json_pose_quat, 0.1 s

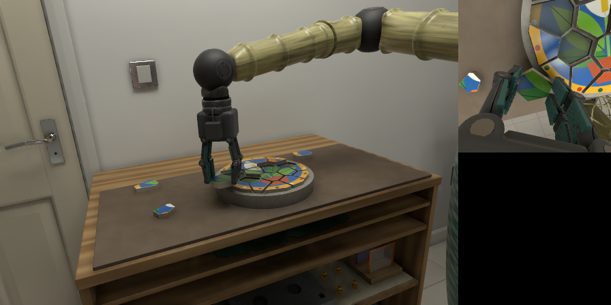R 620 100 91, 0 1 -100, -75 -67 0, 50. Base. Camera 74 440 343, 79 -53 -30, -57 -82 -7
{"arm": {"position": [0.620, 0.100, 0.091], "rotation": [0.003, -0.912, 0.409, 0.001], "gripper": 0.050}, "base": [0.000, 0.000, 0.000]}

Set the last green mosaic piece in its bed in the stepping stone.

{"arm": {"position": [0.627, 0.046, 0.089], "rotation": [-0.001, -0.937, 0.349, 0.002], "gripper": 0.042}}
